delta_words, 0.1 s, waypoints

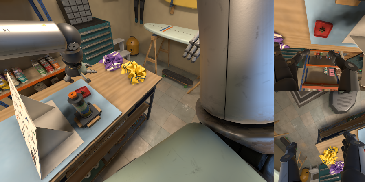R 288 216 425, 0 100 0, -87 0 -50, 126, tips 0 -75 145, 23 74 147, 0 74 147, -23 74 147. L -345 380 441, -42 84 36, -65 0 -76, 51, tips 0 35 145, 23 -102 129, 0 -34 146, -23 -102 129. Base. Camera 578, 0 75 66, 100 0 0

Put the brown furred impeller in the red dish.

R right 1 tipaway 0 L left 9 up 67 away 31 tipaway 0 open 36t500520500i500499499m500481500r500500500 B500500500
